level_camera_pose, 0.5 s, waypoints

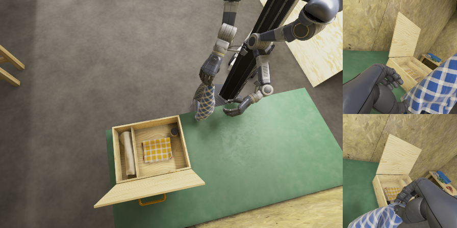R 191 796 506, -2 98 -19, -54 -17 -82, 0, tips 15 42 123, 21 57 126, 5 54 125, -12 50 121, -28 52 110. L 320 989 467, -89 42 19, 26 11 96, 36, tips 15 -22 124, 21 -73 125, 4 -73 125, -13 -74 122, -28 -75 109. Base. Camera 2060, 0 92 39, 100 0 0
R548699376498598481446483418000t500500500i500500500m500500500r500500500l500500500 L580747367411542519526511596036t500500500i500500500m500500500r500500500l500500500 B500500500

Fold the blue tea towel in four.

R548700376493598482427482434000t502516493i499487495m500496498r500501500l500501500 L580748370408540505517526595032t500499500i500502500m500503500r500502500l500501500
